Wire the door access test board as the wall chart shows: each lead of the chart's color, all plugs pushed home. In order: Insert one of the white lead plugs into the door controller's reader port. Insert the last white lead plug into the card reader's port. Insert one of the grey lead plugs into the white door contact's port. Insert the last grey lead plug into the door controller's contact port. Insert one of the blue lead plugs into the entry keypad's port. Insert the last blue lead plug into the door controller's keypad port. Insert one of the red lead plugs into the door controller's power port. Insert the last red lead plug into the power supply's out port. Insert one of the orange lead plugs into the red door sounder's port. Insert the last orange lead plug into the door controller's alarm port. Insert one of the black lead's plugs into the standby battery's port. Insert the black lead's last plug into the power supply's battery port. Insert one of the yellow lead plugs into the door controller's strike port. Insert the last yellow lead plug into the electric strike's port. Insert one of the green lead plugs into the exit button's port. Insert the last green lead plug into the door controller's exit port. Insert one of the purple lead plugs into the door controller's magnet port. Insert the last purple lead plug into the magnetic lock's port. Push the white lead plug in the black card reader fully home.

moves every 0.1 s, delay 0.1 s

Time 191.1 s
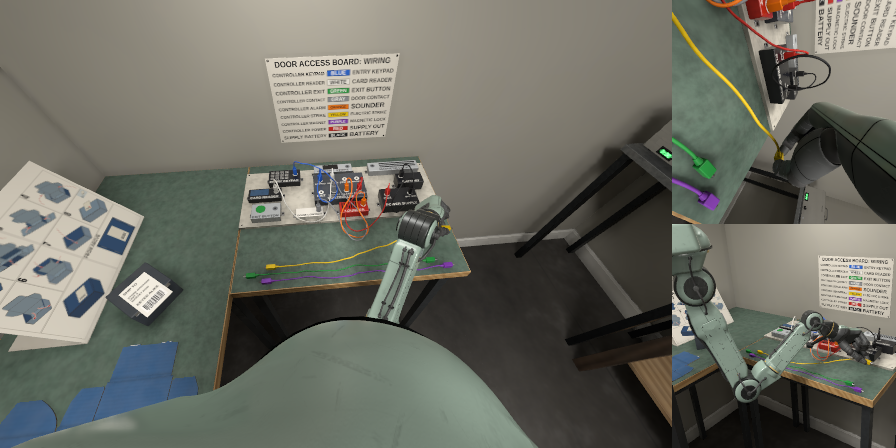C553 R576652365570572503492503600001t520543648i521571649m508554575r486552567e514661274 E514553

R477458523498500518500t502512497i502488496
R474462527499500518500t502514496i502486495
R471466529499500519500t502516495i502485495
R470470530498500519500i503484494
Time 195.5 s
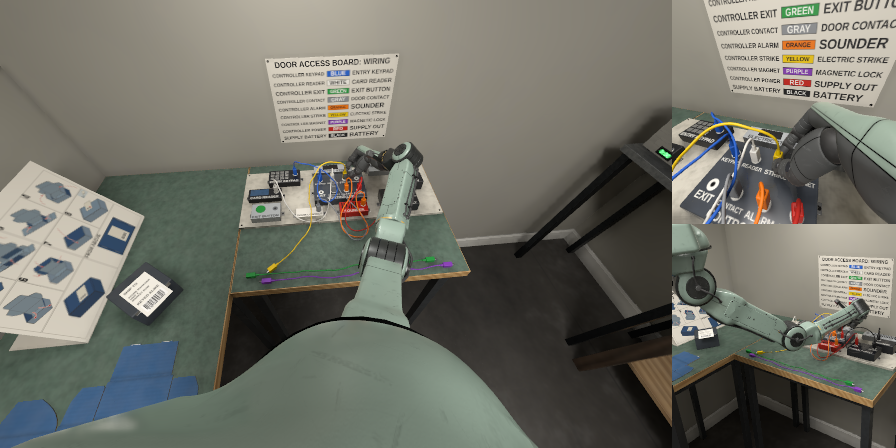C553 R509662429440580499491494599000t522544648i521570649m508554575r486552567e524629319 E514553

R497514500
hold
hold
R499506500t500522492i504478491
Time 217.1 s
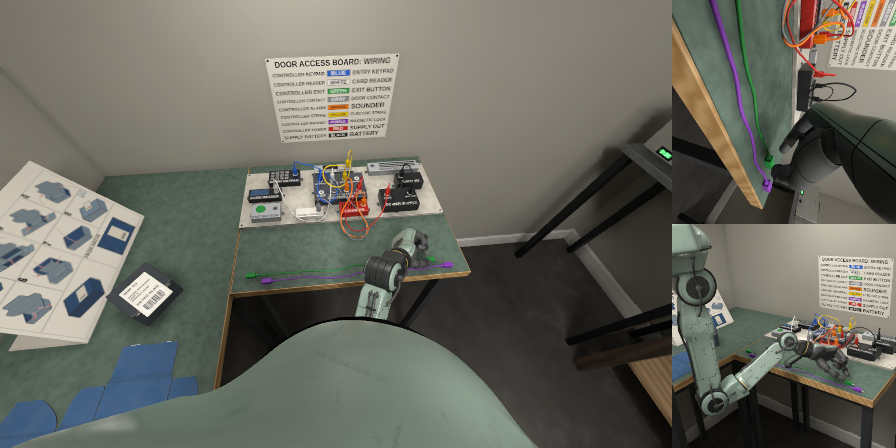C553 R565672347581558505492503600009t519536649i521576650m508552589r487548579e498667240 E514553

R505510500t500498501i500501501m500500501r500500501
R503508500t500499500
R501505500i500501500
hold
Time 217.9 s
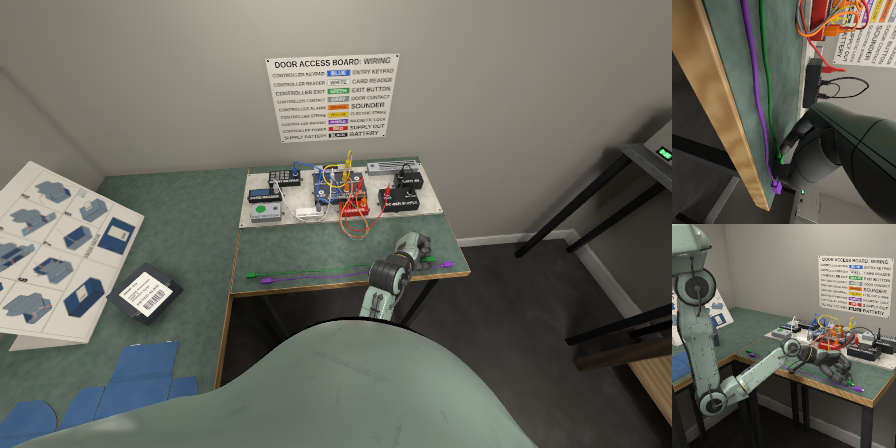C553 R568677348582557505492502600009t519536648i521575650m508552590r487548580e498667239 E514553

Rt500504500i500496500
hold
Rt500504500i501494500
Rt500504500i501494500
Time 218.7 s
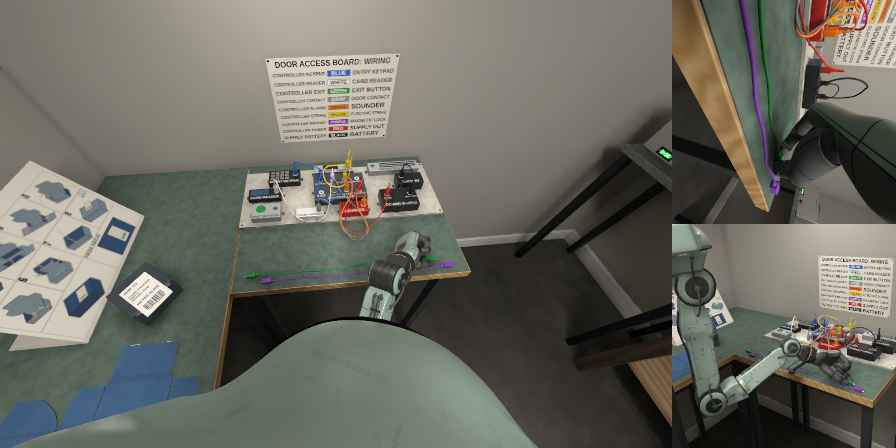C553 R568676348582557506492502600001t519542649i521572652m508552590r487548580e498667239 E514553

Rt502517494i504479492m500499496r500500496
Rt502518493i504478491m500500496r500500496
Rt502518494i504477492m500500496r500500496
Rm500500496r500500497
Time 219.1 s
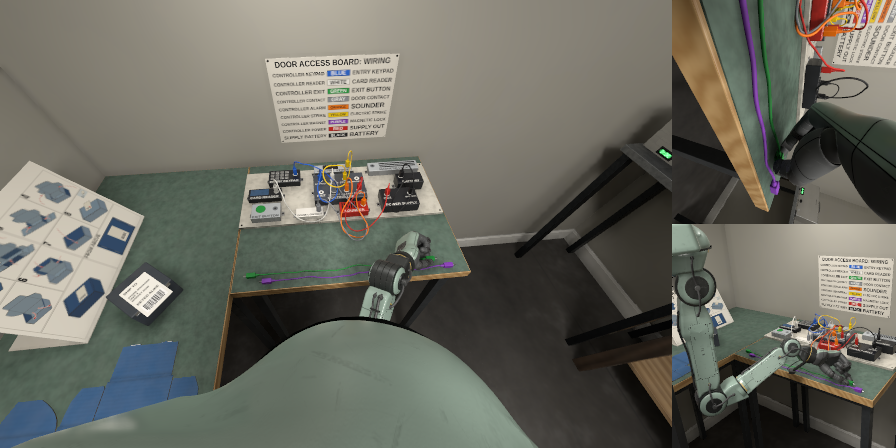C553 R568676348582557506492502600000t519544648i521571651m508552585r487548575e498667239 E514553

Rm500500496r500500497
Rm500500496r500501497
hold
R501502499t503518494m500500496r500501497
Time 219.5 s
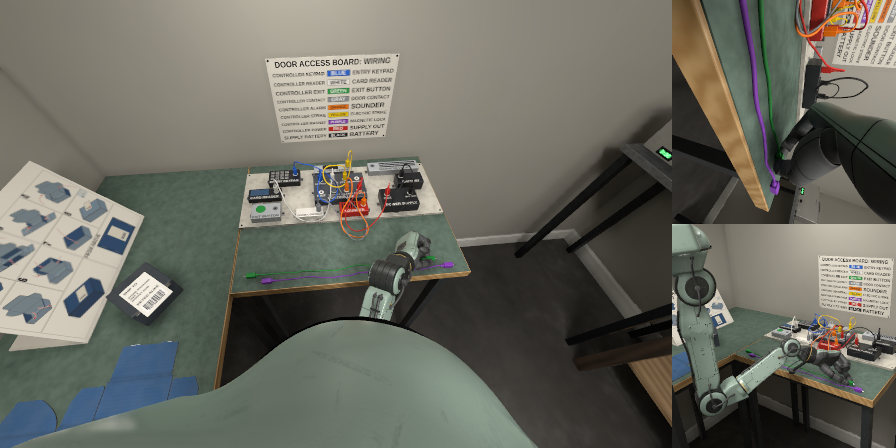C553 R568676348582557506492502600000t519543648i521570651m508552581r487549572e498667239 E514553

R501497499
R501491499m500501497r500501497
R500486500t503516495i503481493m500501498
R499486500t502510497i502487495m500501498r500502498
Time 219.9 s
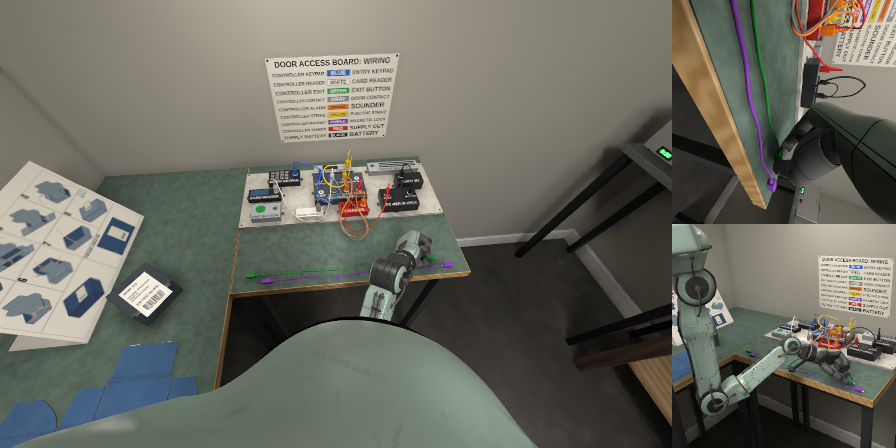C553 R568673347582558505492503600000t519543648i521570651m508553577r487550568e498667240 E514553

R500491500t502508498i502489497m500501499
hold
R500499500
hold
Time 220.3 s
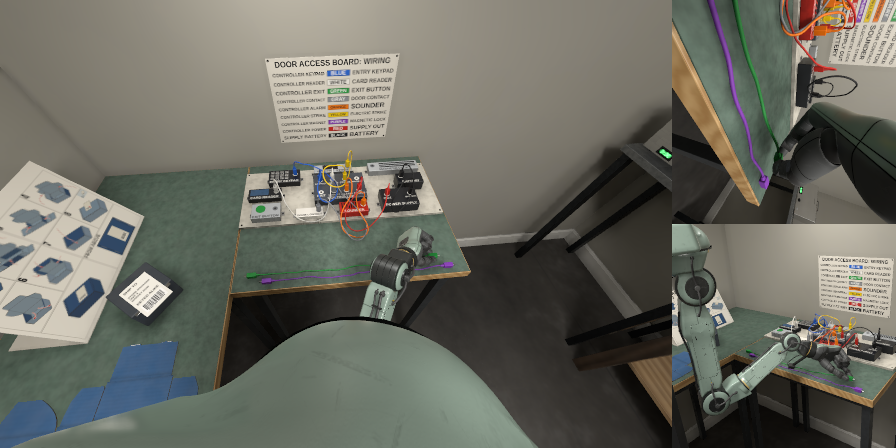C553 R568671347582558505492503600001t519541649i522569651m508554576r487552567e499667241 E514553

hold
hold
R500485500
R497472502499500502500
R483471507498500508500t502512497i501488496
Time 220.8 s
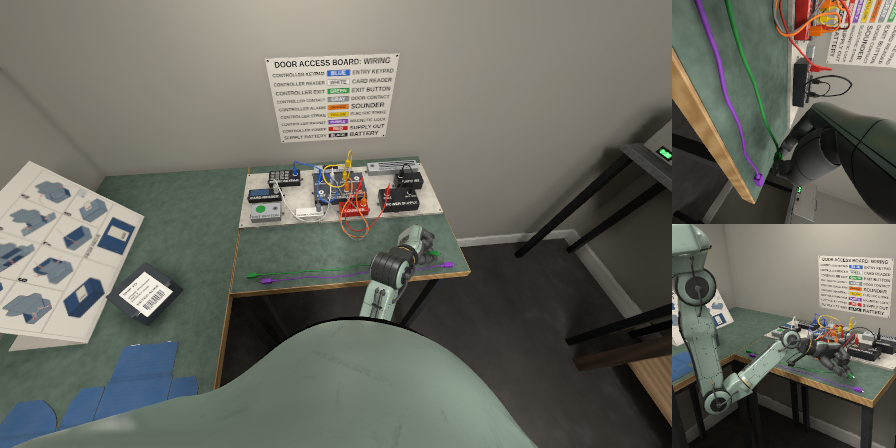C553 R568665348581559505492503600001t519541649i522569651m508554576r487552567e500667245 E514553

R470477513498499513500t502514496i502486495
R461483517497499515500t502516495i502484494
R456488518496499516500t503518494i503483493
R454490519497498517500t503520493i503481493
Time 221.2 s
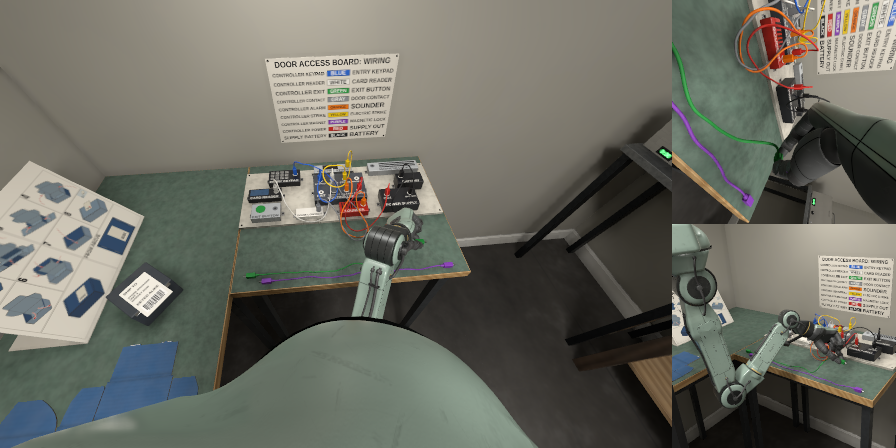C553 R551657354567574504489505599001t519542649i521569651m508554576r487552567e504666260 E514553

R455490519497498518500t504520493i504480492
R455490519496499518500
R455491519496499517500
R455491519497499517500
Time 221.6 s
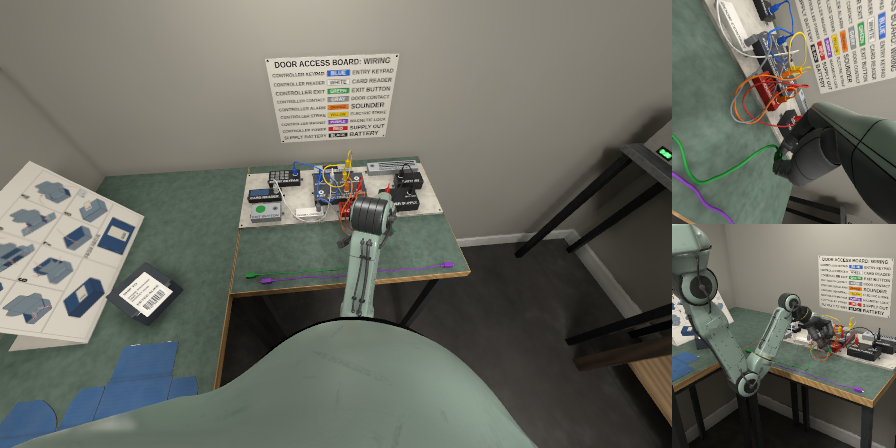C553 R533654362549587502486506599000t519543648i523569651m508554576r487552567e504663272 E514553

R455491519497499518500
R455491518497498518500
R455492519497498517500
R455492519497499517500
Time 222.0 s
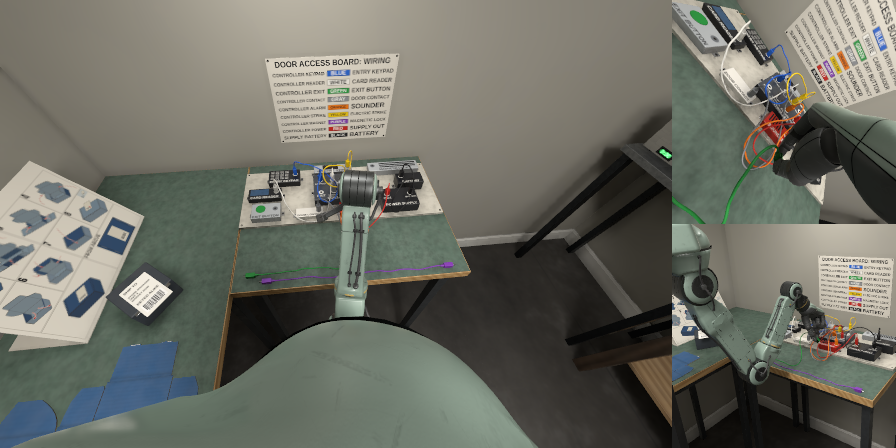C553 R512650370526597499482506598000t519543648i523569651m508554576r487552567e503658285 E514553

R455492519497499517500
R455492519497498517500
R456492519497498518500
R456492519497499518500
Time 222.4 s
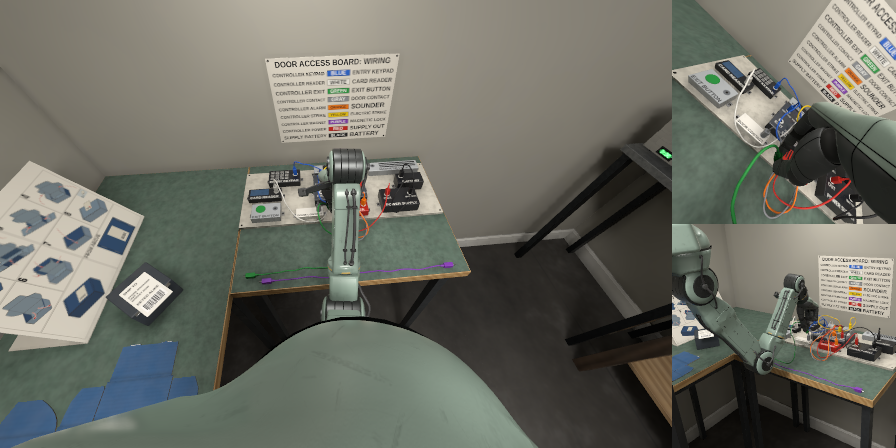C553 R492647378502600494478506597000t519543648i523569651m508554576r487552567e501653295 E514553

R455493519498499517500
R455493519498499517500
R455493519497499518500
R455494519497499518500t505519493
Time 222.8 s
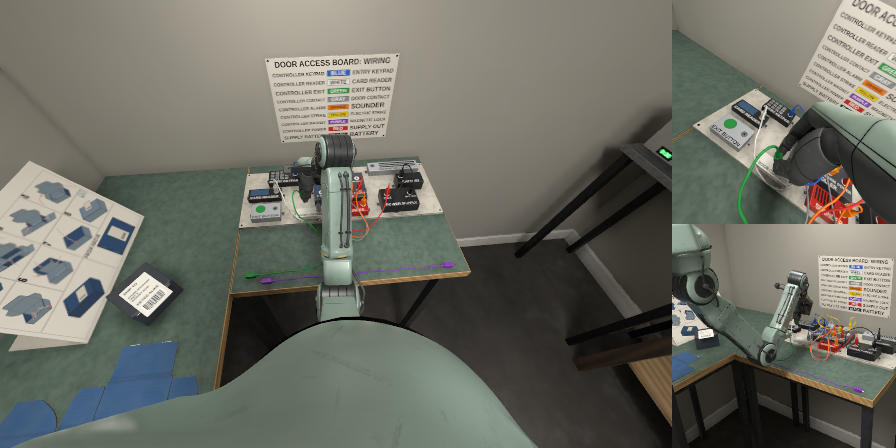C553 R469643387474596488474505597000t519543648i523569651m508554576r487552567e498647304 E514553

R456499519498499517500
R460510517498499517500
R466521514498499517500
R478530509498499514500
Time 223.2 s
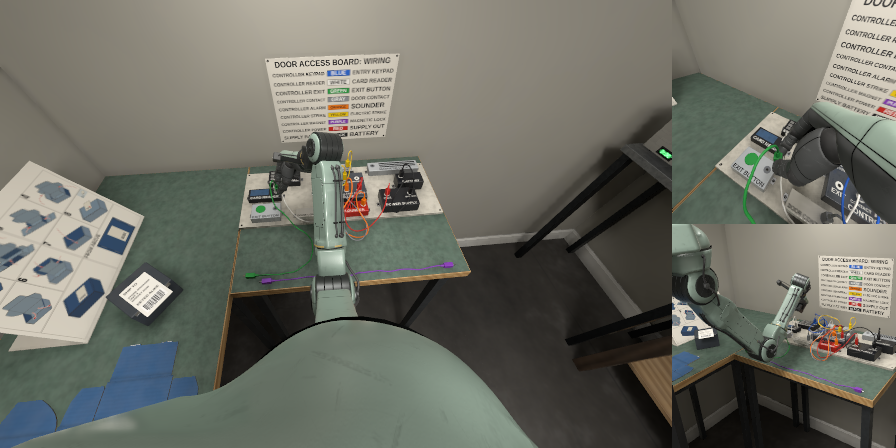C553 R452645394455588484471503596000t520542648i523569651m508554576r487552567e495645306 E514553

R491535504499500511500
R498531502
R500523500
R500514500
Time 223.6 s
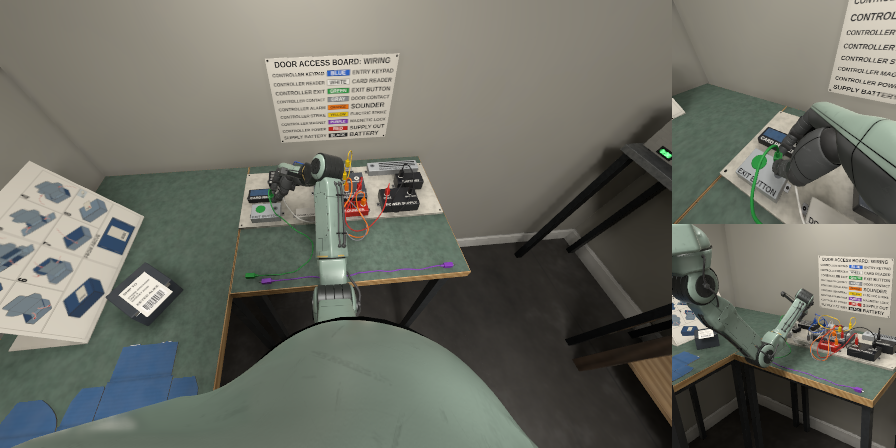C553 R447658396444581482470500595000t520542648i523569651m508554576r487552567e496650300 E514553

R500507500t501516495i501482493
Rt500510497i500487496
Rt500508498i500489497
hold
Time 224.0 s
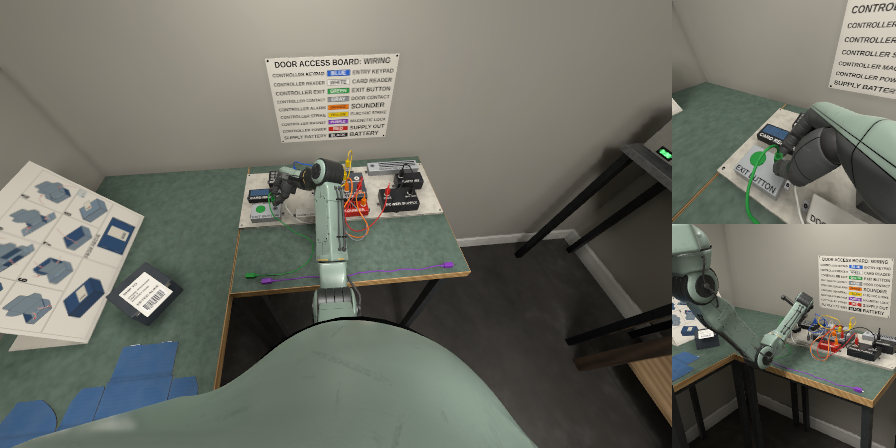C553 R447660396444581483471500596001t519542648i521570651m508554575r487552567e496650299 E514553

hold
Rt502510497i502488496
R500501500t502512497i502487496
R499502499498500499500t503515496i503484495
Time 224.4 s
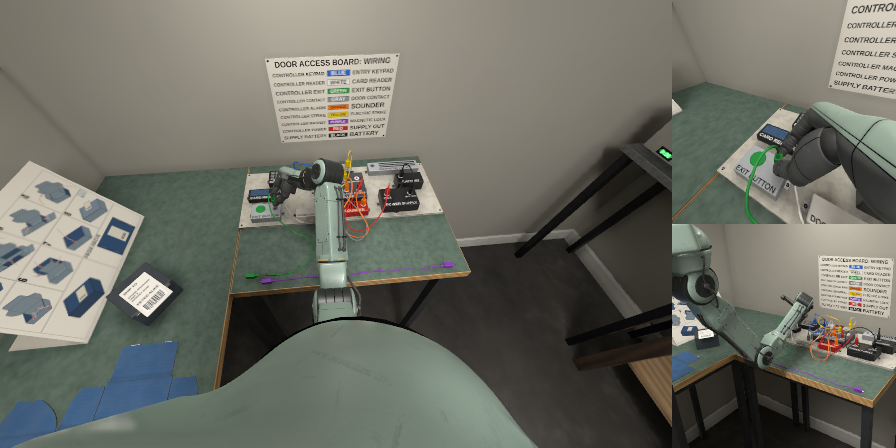C553 R447660396444581483471500596001t518541649i521569651m508554575r487552567e496650299 E514553

R499504498497500498500
R499505499
R499506500499500499500t502515496i502483494
R499505500
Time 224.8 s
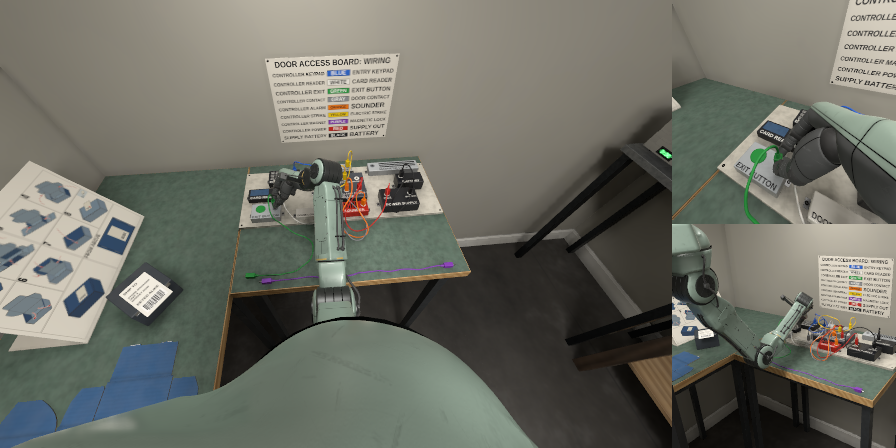C553 R447662396446582480471504596001t519542649i522569651m508554575r487552567e496650300 E514553

R500504499
R500505499t502519494i503480493
R499505500t503522492i504478491
R499505500t503525491i504475490
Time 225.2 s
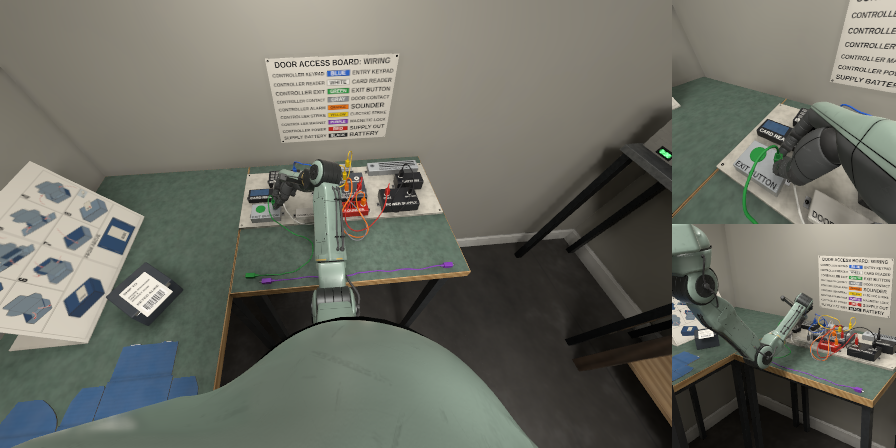C553 R447663396446582481471503596001t519542649i521568651m508554575r487552567e496650300 E514553

R499505499t503527490i505472488
R499505500t503529489i501470486
R498506501t505530488
R498509501i501470485
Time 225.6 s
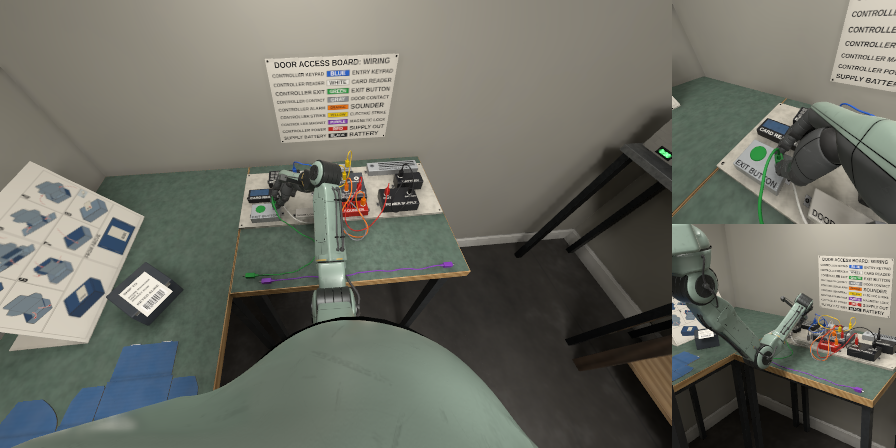C553 R447663396446582480471504596000t514543648i525567651m508554575r487552567e495650300 E514553

R498511500
R498513500
R498513500
R499512500
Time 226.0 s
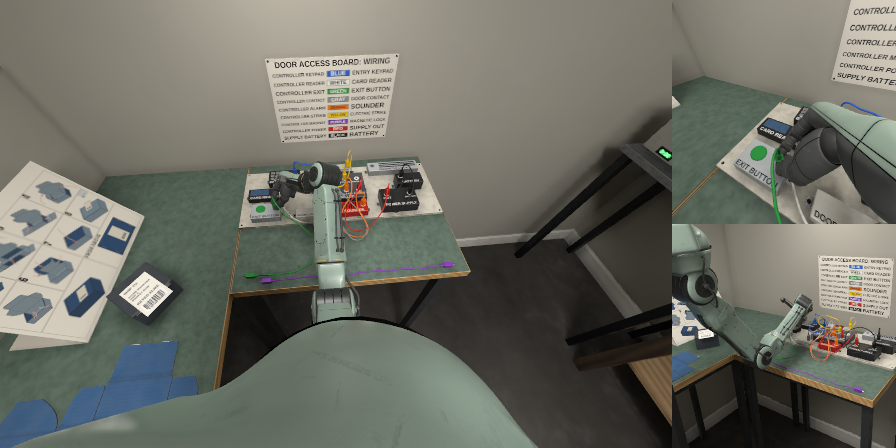C553 R446665396446582481471503596000t514543648i523567651m508554575r487552567e495650300 E514553

hold
hold
R500507501499500500500t508528489i504472487m500500501r500500501
R500503501t506515495i501485494m500499506r500498505
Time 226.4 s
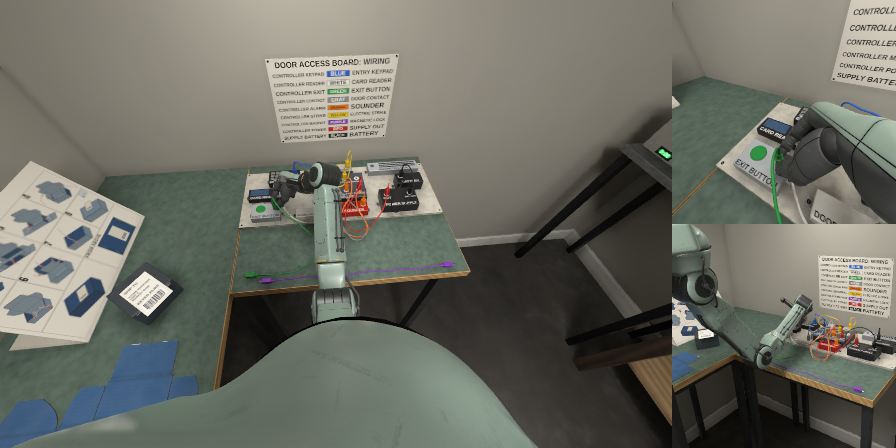C553 R446664396446582480471503596000t514543648i523567651m508554575r487552567e495650300 E514553

R500502502t506499499i499503498m499499510r500497509
Rt505492501i498510500m499501510r500500508
Rt505491501i497511500m499501510r500499507
Rt503492501i497510500m500500509r500499505
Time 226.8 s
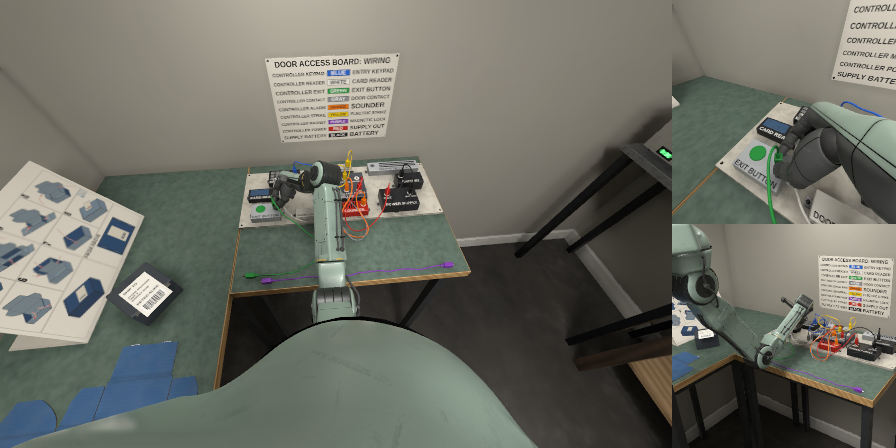C553 R447665396446582480471504596009t519536649i522575650m508554586r487550577e496650299 E514553

Rt501497500i498507499m500499507
R501499500t500501500i498505499m500499504
R509494503
R517488506m499499499
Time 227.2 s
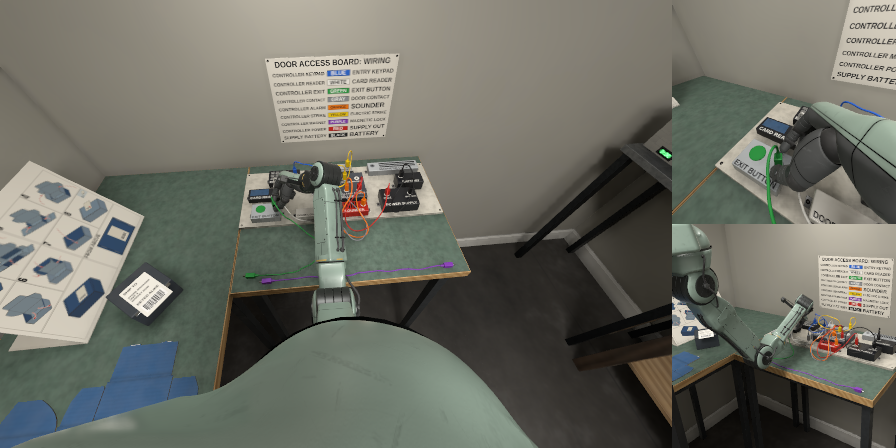C553 R448664396446582480471504596013t520534649i521579649m508553594r487548580e496650300 E514553

R524480508i498503501
R526473507500501501500m499498497
R520463501500503501500m500498497
R511459490499505502500m500498496
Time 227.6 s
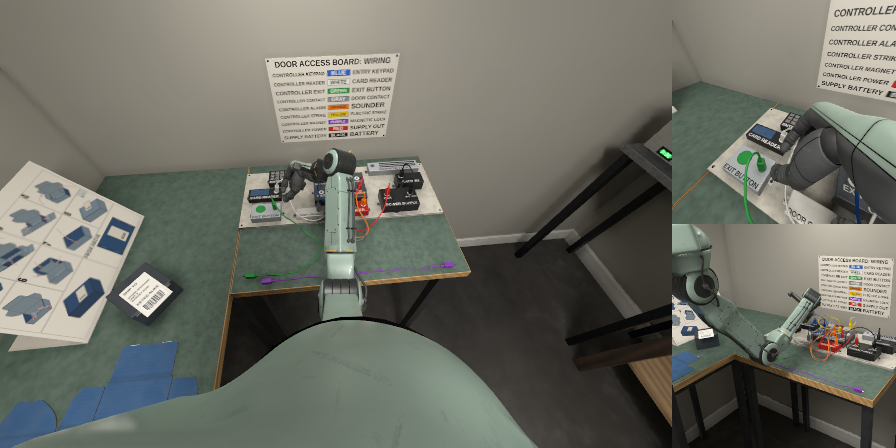C554 R457653398445581480472504596013t520535649i520580650m508553593r487548580e500647304 E514553

R502467473500506502500i498501500
R494486457500505503500i499498500
R487504451500504503500i500497500m500501499
R486513452499504502500m500501500
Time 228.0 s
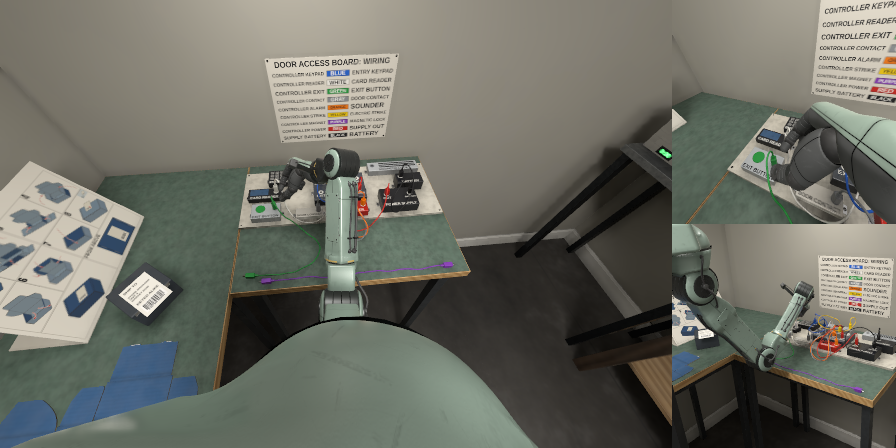C553 R455645383440579486480503598012t520535649i520580650m508552589r487548580e499654294 E514553

R486517452498504503500i500498500
R487517452499504503500
R488517451499504503500
R488517451499504503500
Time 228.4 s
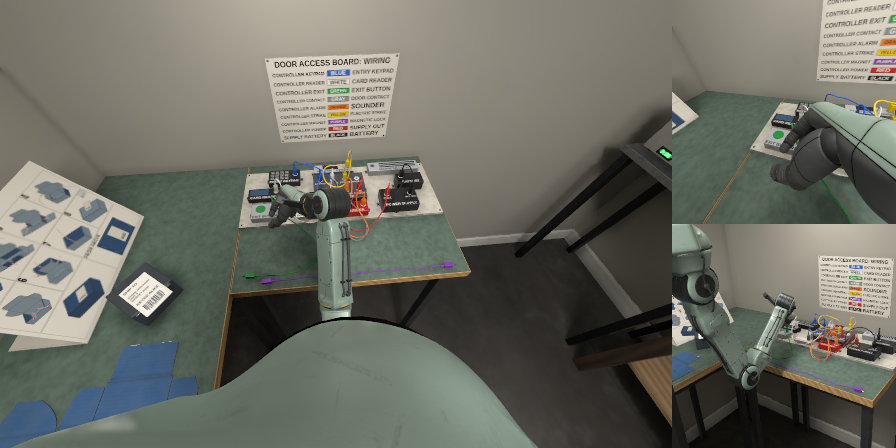C553 R450651365437577489487503599011t520535649i520578650m508552589r487548580e498661277 E514553

R488517452499504502500
R488517454499504502500
R488519458499504503500
R489521464499503503500
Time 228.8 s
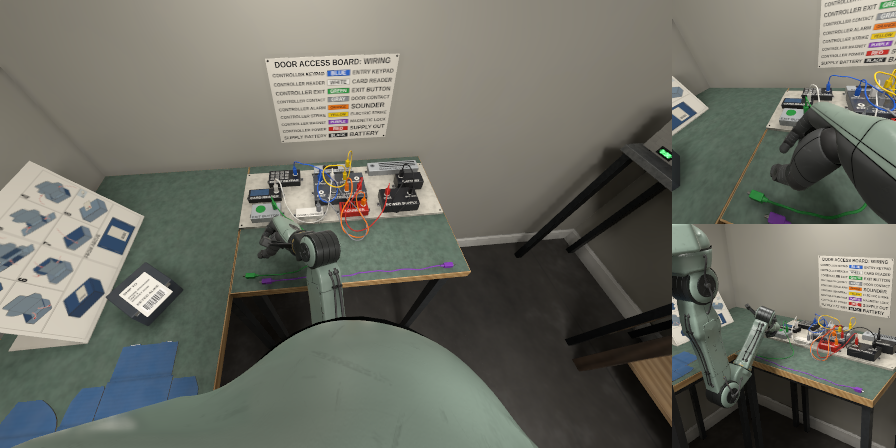C553 R444660342433574494495503600011t520535649i520578650m508552589r487548580e499667245 E514553

R492523477
R494522491
R496516499
R498507501
